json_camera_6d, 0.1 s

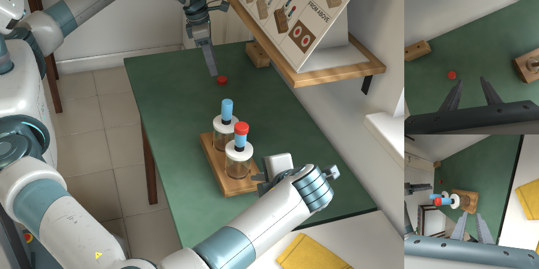R 129 116 1049, -20 8 98, 19 98 -4, 26. L 36 -216 1459, 26 73 63, 1 65 -76, 53. Base. Camera 1720, 1 -75 -66
{"right": {"position": [0.129, 0.116, 1.049], "rotation": [0.960, -0.178, 0.216, 0.191, 0.981, -0.043], "gripper": 0.026}, "left": {"position": [0.036, -0.216, 1.459], "rotation": [0.964, -0.205, -0.167, 0.007, 0.654, -0.757], "gripper": 0.053}, "base": [0.000, 0.000, 0.000]}

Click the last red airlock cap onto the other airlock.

{"right": {"position": [0.129, 0.116, 1.050], "rotation": [0.960, -0.177, 0.217, 0.191, 0.981, -0.044], "gripper": 0.026}, "left": {"position": [0.046, -0.222, 1.521], "rotation": [0.965, -0.206, -0.161, 0.016, 0.661, -0.751], "gripper": 0.052}, "base": [0.000, 0.000, 0.000]}
